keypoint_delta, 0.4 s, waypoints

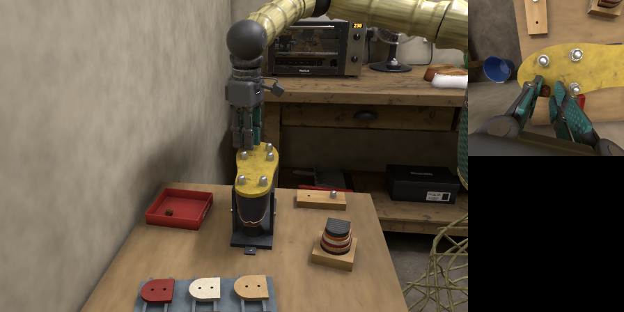R 25 359 888, 0 100 0, -48 0 -87, 24. Camera 535, -1 41 91, 100 2 0

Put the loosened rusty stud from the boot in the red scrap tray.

R499500500522500474480500527
